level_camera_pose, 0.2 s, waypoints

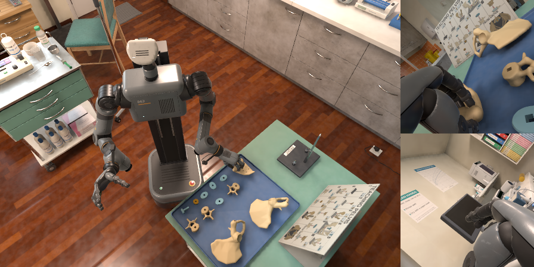R -368 992 414, 68 -17 -72, -74 -17 -66, 96, tips 17 -13 122, 29 106 123, 6 107 125, -18 107 121. L 148 1349 703, 36 93 -5, -86 36 37, 21, tips 16 -28 123, 25 -63 125, 6 -69 124, -13 -40 62. Base. Camera 1389, -3 82 57, 100 3 0
R408748353568483428426483434096t500500500i500500500m500500500r500500500 L537837426536593495414536537021t500500500i500500500m500500500r500500500 B500500500

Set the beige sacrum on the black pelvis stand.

L537837426536593496414535537007t505466486i498521492m500517493r500500498
